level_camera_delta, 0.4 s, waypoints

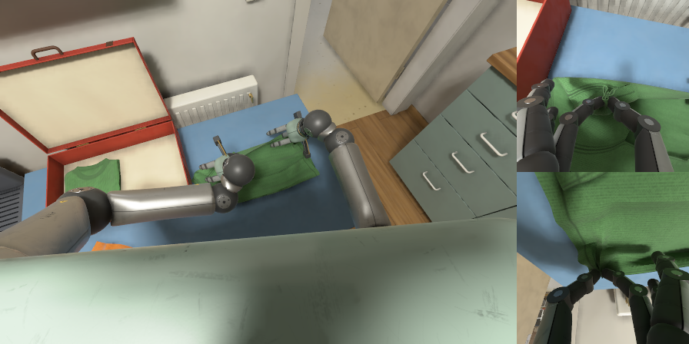R 120 716 510, -19 86 48, -94 -1 -35, 0, tips 0 -13 145, 23 77 145, 0 5 147, -23 78 145. L -110 690 367, -27 82 51, 88 0 47, 1, tips 0 15 145, 23 -77 145, 0 -3 147, -23 -77 145. Base. Head -5 64. Camera 760, 0 90 44, 100 0 0

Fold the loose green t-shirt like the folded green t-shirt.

R502504496506500503501t500510496i500501500m500483491r500501500 L502514490504496503499t500488495i500500500m500518490r500499500 B500500500
